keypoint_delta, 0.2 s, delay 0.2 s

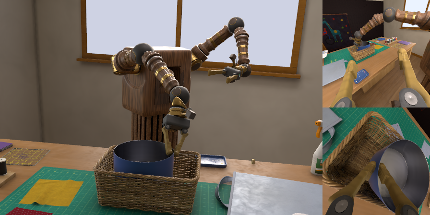R 51 403 990, -11 78 -61, -95 -26 -16, 4. L 288 222 1526, -75 7 -66, -66 -18 73, 100. Camera 1414, 1 25 97, 100 -3 0

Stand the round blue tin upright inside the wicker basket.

R501528501493497498501499500 L500500501500500499500500499
